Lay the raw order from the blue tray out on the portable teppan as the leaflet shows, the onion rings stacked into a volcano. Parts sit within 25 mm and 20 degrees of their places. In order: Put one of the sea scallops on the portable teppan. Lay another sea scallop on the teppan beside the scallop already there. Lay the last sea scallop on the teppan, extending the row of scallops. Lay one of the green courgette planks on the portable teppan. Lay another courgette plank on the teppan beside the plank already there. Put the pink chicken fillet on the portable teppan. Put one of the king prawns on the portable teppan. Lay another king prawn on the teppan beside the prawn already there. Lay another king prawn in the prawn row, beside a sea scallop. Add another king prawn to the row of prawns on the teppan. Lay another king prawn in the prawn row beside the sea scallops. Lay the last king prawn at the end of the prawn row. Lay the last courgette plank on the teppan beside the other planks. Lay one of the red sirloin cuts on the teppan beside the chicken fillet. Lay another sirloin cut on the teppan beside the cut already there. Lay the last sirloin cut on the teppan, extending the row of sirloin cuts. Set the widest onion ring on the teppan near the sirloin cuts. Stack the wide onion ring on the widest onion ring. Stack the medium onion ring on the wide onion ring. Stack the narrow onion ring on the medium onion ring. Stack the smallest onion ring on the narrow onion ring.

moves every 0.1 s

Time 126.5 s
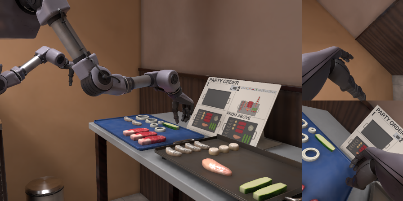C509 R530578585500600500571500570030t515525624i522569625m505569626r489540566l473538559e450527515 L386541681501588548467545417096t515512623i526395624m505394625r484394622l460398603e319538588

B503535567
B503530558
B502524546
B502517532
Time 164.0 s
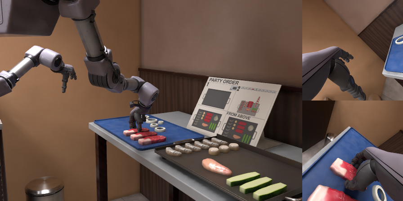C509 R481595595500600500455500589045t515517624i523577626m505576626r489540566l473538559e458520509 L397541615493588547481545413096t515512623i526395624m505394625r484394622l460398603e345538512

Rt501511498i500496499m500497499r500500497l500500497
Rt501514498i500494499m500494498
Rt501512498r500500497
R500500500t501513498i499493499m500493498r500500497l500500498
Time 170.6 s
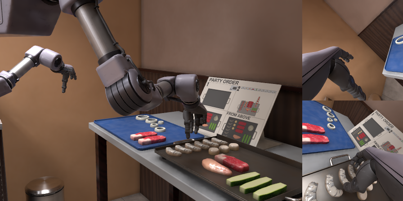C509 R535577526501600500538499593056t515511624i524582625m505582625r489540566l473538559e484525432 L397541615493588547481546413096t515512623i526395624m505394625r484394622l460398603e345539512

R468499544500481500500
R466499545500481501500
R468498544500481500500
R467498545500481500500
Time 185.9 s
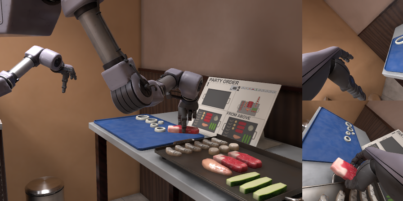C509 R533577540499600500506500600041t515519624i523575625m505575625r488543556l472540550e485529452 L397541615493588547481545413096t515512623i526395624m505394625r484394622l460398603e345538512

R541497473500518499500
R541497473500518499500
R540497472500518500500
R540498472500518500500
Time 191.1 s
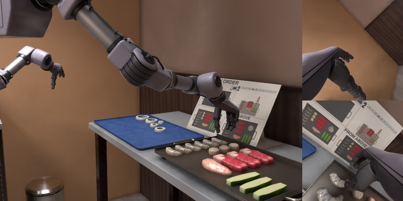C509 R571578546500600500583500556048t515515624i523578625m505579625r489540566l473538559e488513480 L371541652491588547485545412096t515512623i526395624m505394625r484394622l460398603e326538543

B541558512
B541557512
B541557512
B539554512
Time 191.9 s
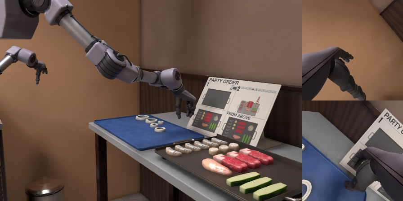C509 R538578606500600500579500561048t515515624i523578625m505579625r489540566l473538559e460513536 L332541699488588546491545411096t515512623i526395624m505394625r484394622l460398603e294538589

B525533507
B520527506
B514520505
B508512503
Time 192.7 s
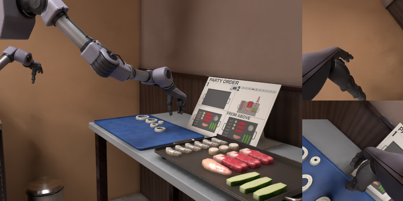C509 R530578621500600500578500563048t515515624i523578625m505579625r489540566l473538559e452513552 L322541710487588546493545411096t515512623i526395624m505394625r484394622l460398603e284538601

hold
hold
R499499501
R493497508500501500500t500496500i500504500m500503500
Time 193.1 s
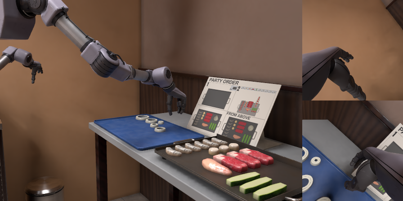C509 R530578621500600500578500562048t515515624i523578625m505579625r489540566l473538559e452513552 L322541710487588546493545411096t515512623i526395624m505394625r484394622l460398603e284538601

R486495517t500493500i501507500m500507500
R478496526500502500500t500490500i501510500m500510500
R473497532500502500500t500489500i501511500m500511500
R469499536500503500500t500489500i501511500m500511500
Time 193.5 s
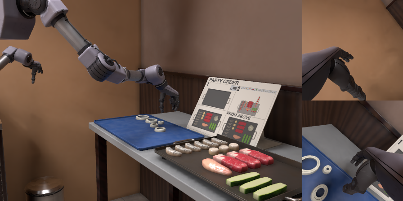C509 R520576633500600500580500560072t515504625i524591625m505591625r489540566l473538559e447517556 L322541710487588546493545411096t515512623i526395624m505394625r484394622l460398603e284539601

R469499537500503500500t500491500i501509500m500509500
R468500538500503500500m500505500
R468500538500502500500i500502500
R468501538500502500500
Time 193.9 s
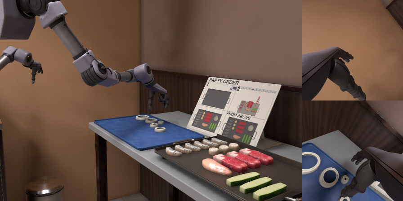C509 R507576649500600500582499557086t515496625i525598625m505597625r489540566l473538559e438524569 L322541710487588546493545411096t515512623i526395624m505394625r484394622l460398603e284539601

R468503537500503500500
R469508537500503500500
R470514535500503500500
R474521531500503500500
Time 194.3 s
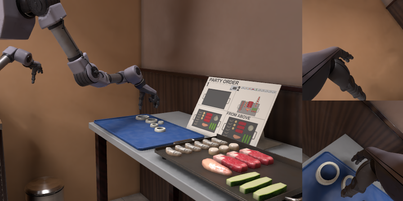C509 R494580665500600500585500553086t515496625i525597625m505597625r489540566l473538559e427527584 L322541710487588546493545411096t515512623i526395624m505394625r484394622l460398603e284539601

R480526523500503500500
R488527513
R494524506
R498514502
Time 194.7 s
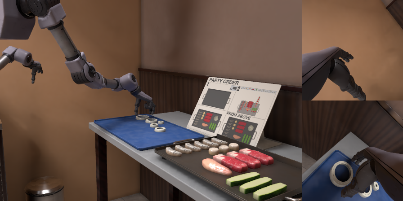C509 R489591670500600500586500551086t515496625i525597625m505597625r489540566l473538559e421526593 L322541710487588546493545411096t515512623i526395624m505394625r484394622l460398603e284538601

hold
R501500500
hold
R500501501
R496503507
R492506513500501500500t500501500i500498500m500499500
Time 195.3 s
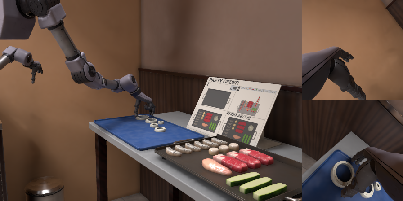C509 R489592671500600500586500551086t515496625i525597625m505597625r489540566l473538559e421526594 L322541710487588546493545411096t515512623i526395624m505394625r484394622l460398603e284538601

R493508511t500504500i500495500m500495500
R497509504
R500508499t500504500i500495500m500495500
R500505500t500504500i500495500m500495500
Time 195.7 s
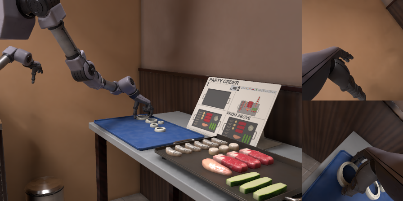C509 R487595674500600500586500550077t515501625i525592625m505592625r489540566l473538559e420524598 L322541710487588546493545411096t515512623i526395624m505394625r484394622l460398603e284538601

R500503500i500495500m500495500
Rt500499500i500499500m500495500
R500501499t500504500i500499500m500499500
Rt501509501i500498501m500499500r500500497l500500498
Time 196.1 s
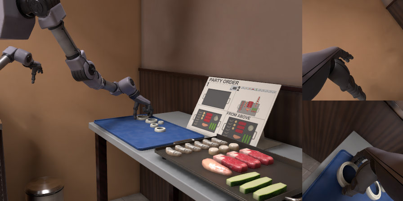C509 R487596674500600500586500550073t515501624i524589625m505589625r489540566l473538559e420524598 L322541710487588546493545411096t515512623i526395624m505394625r484394622l460398603e284538601

hold
R500500500i500496500m500497499r500500497l500500497
R500498500t500506500i500495500m500496500r500500497
R500493500l500500498
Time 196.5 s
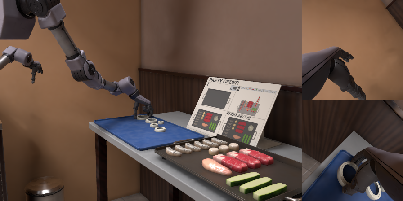C509 R487595674500600500586500550071t515503625i524589626m505589625r489541561l473538556e420524598 L322541710487588546493545411096t515512623i526395624m505394625r484394622l460398603e284539601

R500481500r500500497l500500498
R500471500
R500463500r500501498l500501498
R500462500
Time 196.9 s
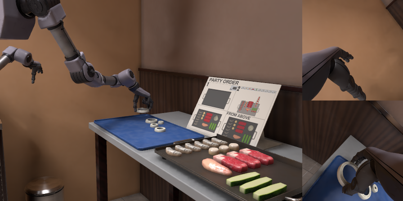C509 R487583674501600501586499550071t515503625i524589626m505589626r488541559l473538554e420526595 L322541710487588546493545411096t515512623i526395624m505394625r484394622l460398603e284539601

R500474500
R500490500t500507500r500501499l500501499
hold
hold
B500499500
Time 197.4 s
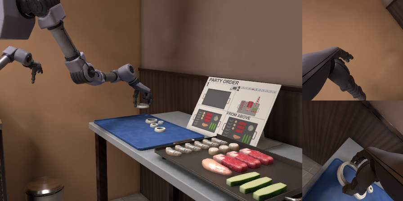C509 R487578674500600500586500550070t515504624i524589626m505589626r488542557l472539553e420526593 L322541710487588546493545411096t515512623i526395624m505394625r484394622l460398603e284538601

B499495497
B497488493
B494480487
B492471482
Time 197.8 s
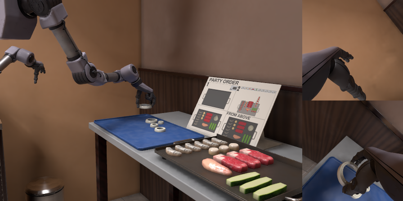C509 R493578669500600500587500549070t515504624i524589626m505589626r488542557l472539553e424526589 L329541708488588546491545411096t515512623i526395624m505394625r484394622l460398603e289538599

B490464476
B488456471
B486449468
B484443464
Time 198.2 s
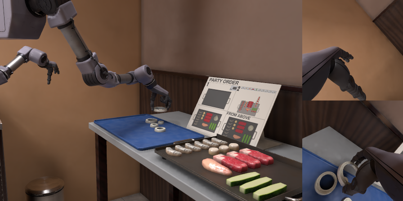C509 R515578644500600500591500541070t515504624i524589626m505589626r488542557l472539553e441526571 L355541697491588547484545412096t515512623i526395624m505394625r484394622l460398603e307538592

B483440462
B481436459
B480434457
R501500499 B480433456
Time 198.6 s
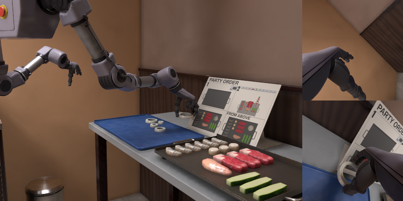C509 R546578605500600500595499530070t515504624i524589626m505589626r488542557l472539553e463526541 L393541676497588548473545415096t515512623i526395624m505394625r484394622l460398603e332538578

B480432456
B480433457
B480433457
B482436459
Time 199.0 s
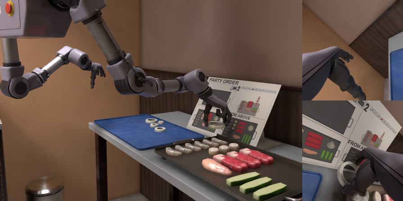C509 R573578559500600500598499517070t515504624i524589626m505589626r488542557l472539553e482526506 L431541649503588548463545419096t515512623i526395624m505394625r484394622l460398603e357538560

B483440462
B484445465
B485450467
B488456472
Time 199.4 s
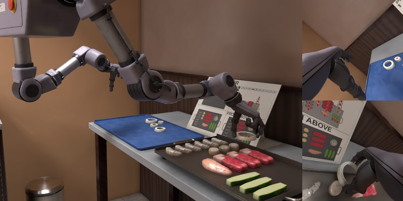C509 R590578518500600500600500507070t515504624i524589626m505589626r488542557l472539553e495526476 L459541623508588547454545424096t515512623i526395624m505394625r484394622l460398603e376539543

B490464477
B493472482
B495480486
B497487492
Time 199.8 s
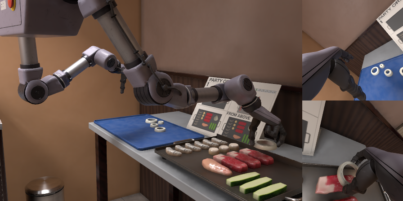C509 R598578495500600500600500501070t515504624i524589626m505589626r488542557l472539553e500526459 L473541608511588546450545426096t515512623i526395624m505394625r484394622l460398603e386539533

hold
hold
hold
hold
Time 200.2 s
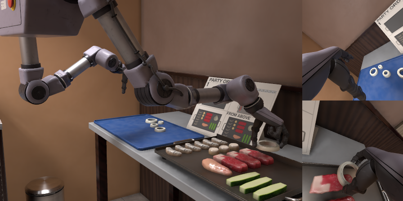C509 R598578494500600500600500500070t515504624i524589626m505589626r488542557l472539553e500526458 L474541607511588547449545427096t515512623i526395624m505394625r484394622l460398603e387538532

hold
R501497493500497500500
R503494485500493500500
R506494476500489500500
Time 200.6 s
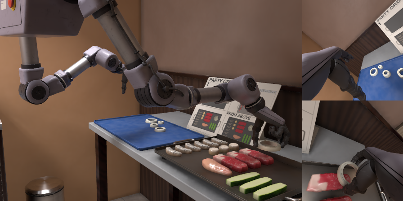C509 R599577491500600500600500505070t515504624i524589626m505589626r488542557l472539553e501527454 L474541607512588546449545427096t515512623i526395624m505394625r484394622l460398603e387538532

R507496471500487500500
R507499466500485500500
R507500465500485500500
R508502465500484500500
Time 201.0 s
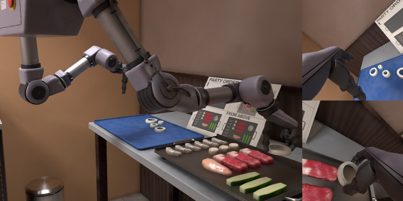C509 R602576478500600500597500526070t515504624i524589626m505589626r488542557l472539553e503526439 L474541607512588546449545427096t515512623i526395624m505394625r484394622l460398603e387538532

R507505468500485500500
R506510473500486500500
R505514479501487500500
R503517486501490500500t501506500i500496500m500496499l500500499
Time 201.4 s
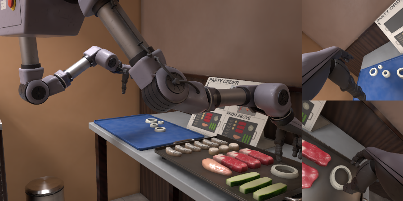C509 R604580466500600500589500545062t515509625i524586626m505587626r488542557l472539553e507522428 L474541607512588546449545427096t515512623i526395624m505394625r484394622l460398603e387538532

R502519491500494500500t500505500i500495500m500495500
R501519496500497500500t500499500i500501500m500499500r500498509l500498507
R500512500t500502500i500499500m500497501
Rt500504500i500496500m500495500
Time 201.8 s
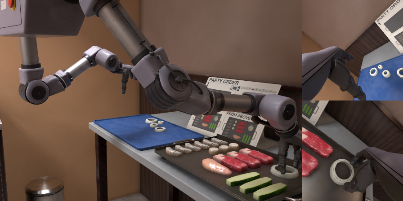C509 R605587464500600501586499551058t515511625i524584626m505583625r489540564l473537558e508522429 L474541607512588546449545427096t515512623i526395624m505394625r484394622l460398603e387538532

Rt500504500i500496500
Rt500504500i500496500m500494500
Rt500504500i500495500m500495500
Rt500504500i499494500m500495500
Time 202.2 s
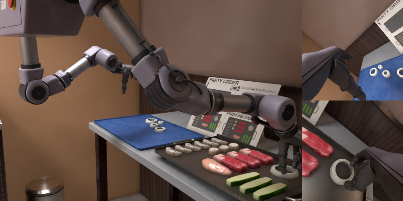C509 R605587464500600501586499551046t515516625i523578626m505576626r489540566l473537559e508522429 L474541607512588546449545427096t515512623i526395624m505394625r484394622l460398603e387538532

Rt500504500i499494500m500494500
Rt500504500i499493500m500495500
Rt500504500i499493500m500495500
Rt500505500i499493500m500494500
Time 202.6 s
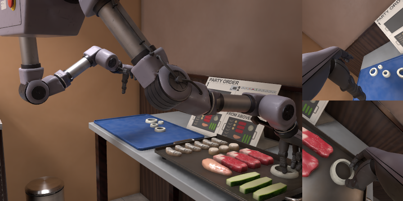C509 R605587464500600500586499551034t515521625i522570626m505569626r489540566l473537559e508522429 L474541607512588546449545427096t515512623i526395624m505394625r484394622l460398603e387538532

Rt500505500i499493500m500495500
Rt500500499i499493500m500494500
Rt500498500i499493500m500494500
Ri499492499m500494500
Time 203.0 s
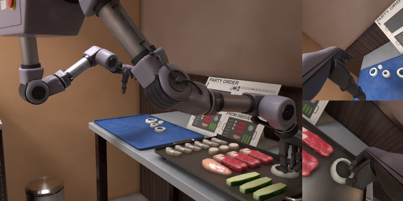C509 R605587464500600500586499551023t515523624i522561626m505562626r489540566l473537559e508522429 L474541607512588546449545427096t515512623i526395624m505394625r484394622l460398603e387538532

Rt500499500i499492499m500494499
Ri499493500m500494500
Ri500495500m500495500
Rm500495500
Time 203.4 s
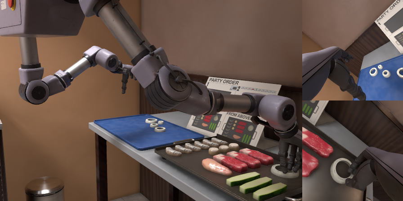C509 R605587464500600500586499551016t515522624i521552626m505555626r489540566l473537559e508522429 L474541607512588546449545427096t515512623i526395624m505394625r484394622l460398603e387538532

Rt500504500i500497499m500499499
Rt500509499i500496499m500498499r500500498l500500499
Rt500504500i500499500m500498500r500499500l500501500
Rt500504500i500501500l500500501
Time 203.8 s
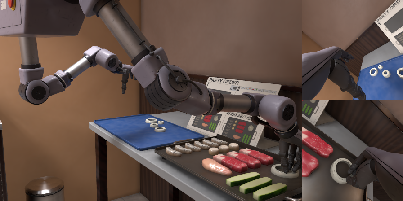C509 R605587464500600500586499551007t515528624i521549625m505552625r489540565l473538559e508522429 L474541607512588546449545427096t515512623i526395624m505394625r484394622l460398603e387538532

Rt500505500r500500501l500500501
Rt500508500i500503500m500502500
R500499500t500503500i501513501m500511500
R500498500t500496500i501516501m500514500
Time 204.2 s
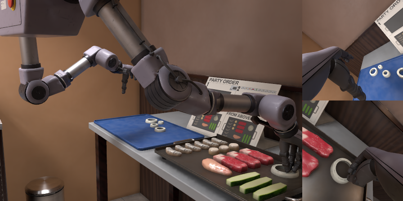C509 R605587464500600501586499551005t515534624i521554625m505554625r489540566l473538560e508522429 L474541607512588546449545427096t515512623i526395624m505394625r484394622l460398603e387538532

R500497500t500491500i501515500m500514500
R500496500t500489500i501511499m500512500
R500495500499500501500t500489500i501510499m500511500
R500494500t500489500i501511500m500511500
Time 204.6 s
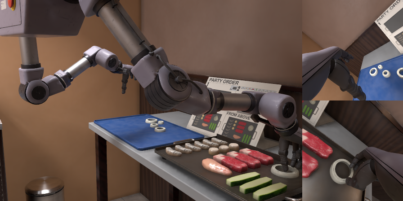C509 R605585464500600500586500551034t515523624i523571625m505571625r489540566l473538560e508522429 L474541607512588546449545427096t515512623i526395624m505394625r484394622l460398603e387538532

R501494502500500500500t500489500i501511500m500511500
R501495502t500488500i501511500m500511500
R501498503t500488500i501511500m500511500
R501501503t500488500i501511500m500511500
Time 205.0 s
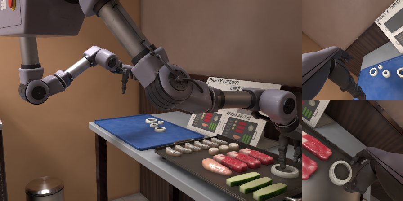C509 R605583464500600500586500551062t515508624i524585625m505585625r489540566l473538560e508521429 L474541607512588546449545427096t515512623i526395624m505394625r484394622l460398603e387538532

R501504503t500489500i501511500m500511500
R501505502t500492500m500508500
R501504501
R500503500
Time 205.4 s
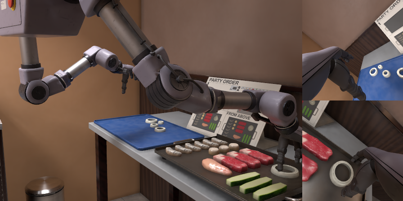C509 R606585465500600500586500551084t515497624i525596625m505596625r489540566l473538560e509521430 L474541607512588546449545427096t515512623i526395624m505394625r484394622l460398603e387538532

R500502500
hold
hold
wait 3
R499500500
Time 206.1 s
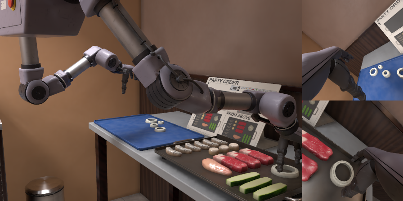C509 R605586465500600500586500551085t515497624i525596625m505597625r489540566l473538560e509521431 L474541607512588546449545427096t515512623i526395624m505394625r484394622l460398603e387538532

hold
hold
hold
R496503508
R492506515t500503500i500497500m500498500
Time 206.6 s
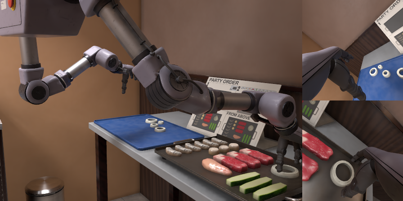C509 R605586466500600500586500551085t515497624i525596625m505597625r489540566l473538560e508522431 L474541607512588546449545427096t515512623i526395624m505394625r484394622l460398603e387538532

R492509512t500506500i499494500m500495500
R497509504i499494500m500495500
R500508500t500505500i499494500m500495500
R500506500t500505500i499494500m500495500
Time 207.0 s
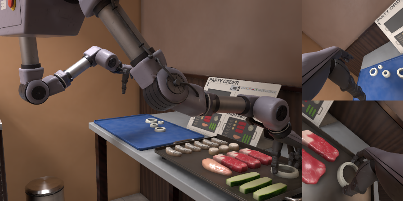C509 R603590469500600500586500551073t515503624i524590625m505591625r489540566l473538560e507523434 L474541607512588546449545427096t515512623i526395624m505394625r484394622l460398603e387538532

R500503500t500501500i500499500m500495500
Rt500502500i500498500m500499500
Rt500507501i500497501m500499500r500500499l500500499
Rt501512501i500494501m500497500r500500497l500500497
Rm500496500
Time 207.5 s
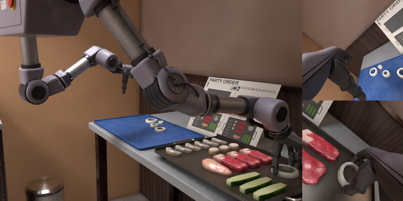C509 R603590470500600500586500551070t515504624i524589626m505590625r489540565l473538559e507523434 L474541607512588546449545427096t515512623i526395624m505394625r484394622l460398603e387538532

Rr500500497l500500497
R499498499r500500497l500500498
R499493499r500500497l500500498
R500482500
